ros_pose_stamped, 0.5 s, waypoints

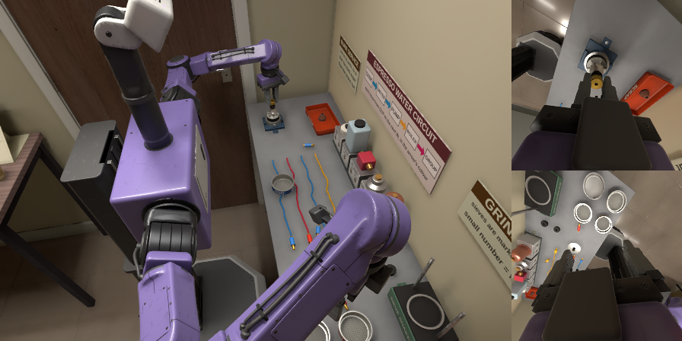R 399 -381 322, 0 0 -100, -77 -64 0, 94. L 379 491 122, 0 0 -100, 95 33 0, 23. Base. Camera 259 -596 888, 1 68 -73, 99 -11 -9
right_pose: {position: {x: 0.3987, y: -0.3809, z: 0.3220}, orientation: {x: 0.906, y: -0.422, z: 0.000, w: 0.000}}
right_gripper: {position: 0.0940}
left_pose: {position: {x: 0.3793, y: 0.4907, z: 0.1225}, orientation: {x: 0.580, y: 0.814, z: 0.001, w: 0.000}}
left_gripper: {position: 0.0233}
base: {forward: 0.0000, left: 0.0000, turn_left: 0.000}

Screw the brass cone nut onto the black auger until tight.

right_pose: {position: {x: 0.3988, y: -0.3809, z: 0.3221}, orientation: {x: 0.906, y: -0.422, z: 0.000, w: 0.000}}
left_pose: {position: {x: 0.3805, y: 0.4904, z: 0.1214}, orientation: {x: 0.830, y: 0.558, z: 0.001, w: 0.000}}
left_gripper: {position: 0.0000}
